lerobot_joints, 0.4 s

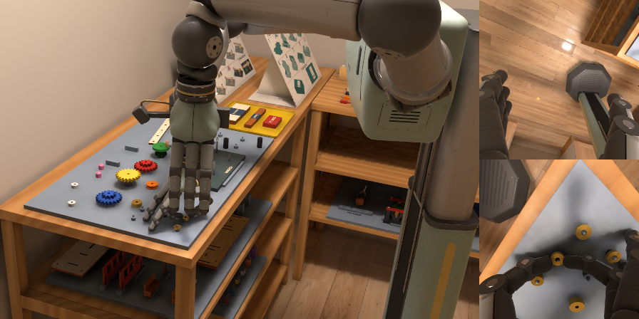R joints 87 7 -114 88 -65 -4 147, 490 7 22, 3 1 -100, 91 42 4, 11, tips 0 -17 129, 23 88 140, 0 12 131, -23 88 140. L joints 151 59 -141 113 -84 27 -137, 447 393 326, 0 0 -100, 0 -100 0, 126, tips 0 76 145, 23 -74 147, 0 -74 147, -23 -74 147. Torso joints 787. Base. Camera 387 1302 806, -1 -90 -43, -100 -1 6
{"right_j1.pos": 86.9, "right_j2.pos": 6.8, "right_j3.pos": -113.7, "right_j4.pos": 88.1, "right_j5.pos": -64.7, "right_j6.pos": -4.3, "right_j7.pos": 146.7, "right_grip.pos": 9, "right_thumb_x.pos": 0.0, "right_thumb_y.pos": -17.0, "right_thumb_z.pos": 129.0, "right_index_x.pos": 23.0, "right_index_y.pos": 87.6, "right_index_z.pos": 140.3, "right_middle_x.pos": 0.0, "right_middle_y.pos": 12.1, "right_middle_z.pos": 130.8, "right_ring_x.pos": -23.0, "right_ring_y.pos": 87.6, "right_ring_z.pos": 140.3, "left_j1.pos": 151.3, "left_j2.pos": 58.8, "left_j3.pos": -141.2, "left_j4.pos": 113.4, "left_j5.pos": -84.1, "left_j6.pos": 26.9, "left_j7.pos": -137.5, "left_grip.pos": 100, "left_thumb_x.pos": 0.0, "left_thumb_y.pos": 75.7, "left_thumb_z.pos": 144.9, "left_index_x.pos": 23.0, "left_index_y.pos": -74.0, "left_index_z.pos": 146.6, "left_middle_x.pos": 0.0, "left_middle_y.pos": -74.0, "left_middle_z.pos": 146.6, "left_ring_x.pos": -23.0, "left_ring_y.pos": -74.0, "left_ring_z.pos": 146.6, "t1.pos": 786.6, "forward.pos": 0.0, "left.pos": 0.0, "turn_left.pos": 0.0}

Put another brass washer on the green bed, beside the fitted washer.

{"right_j1.pos": 91.6, "right_j2.pos": 8.2, "right_j3.pos": -111.8, "right_j4.pos": 92.6, "right_j5.pos": -67.3, "right_j6.pos": -1.5, "right_j7.pos": 149.5, "right_grip.pos": 0, "right_thumb_x.pos": 0.0, "right_thumb_y.pos": -11.4, "right_thumb_z.pos": 126.5, "right_index_x.pos": 23.0, "right_index_y.pos": 79.9, "right_index_z.pos": 144.5, "right_middle_x.pos": 0.0, "right_middle_y.pos": 4.1, "right_middle_z.pos": 126.3, "right_ring_x.pos": -23.0, "right_ring_y.pos": 79.9, "right_ring_z.pos": 144.5, "left_j1.pos": 151.9, "left_j2.pos": 58.6, "left_j3.pos": -141.0, "left_j4.pos": 113.2, "left_j5.pos": -84.6, "left_j6.pos": 27.5, "left_j7.pos": -137.7, "left_grip.pos": 100, "left_thumb_x.pos": 0.0, "left_thumb_y.pos": 75.7, "left_thumb_z.pos": 144.9, "left_index_x.pos": 23.0, "left_index_y.pos": -74.0, "left_index_z.pos": 146.6, "left_middle_x.pos": 0.0, "left_middle_y.pos": -74.0, "left_middle_z.pos": 146.6, "left_ring_x.pos": -23.0, "left_ring_y.pos": -74.0, "left_ring_z.pos": 146.6, "t1.pos": 781.3, "forward.pos": 0.1, "left.pos": -0.2, "turn_left.pos": 0.0}
